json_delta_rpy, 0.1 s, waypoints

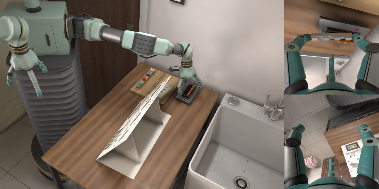R 383 22 1176, 0 0 -100, 0 100 0, 142, tips 0 -82 147, 71 41 147, -71 41 147. L 209 765 938, 10 22 -97, -99 -4 -12, 104, tips 0 65 147, 55 -32 147, -44 -26 147. Base. Camera 1175 326 1853, -71 13 -70, 13 99 6

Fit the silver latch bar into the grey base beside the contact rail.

{"right": {"position": {"x": -0.1, "y": 0.6, "z": -0.2}, "rotation": {"roll": 0.0, "pitch": -0.1, "yaw": 0.0}}, "left": {"position": {"x": -16.0, "y": 27.3, "z": -7.1}, "rotation": {"roll": 0.2, "pitch": 0.3, "yaw": -9.4}, "grip": 0.62, "thumb": {"thumb_x": -1.0, "thumb_y": -7.0, "thumb_z": 0.5}, "index": {"index_x": -7.1, "index_y": 9.3, "index_z": 0.9}, "middle": {"middle_x": 0.0, "middle_y": 0.1, "middle_z": -0.1}}}
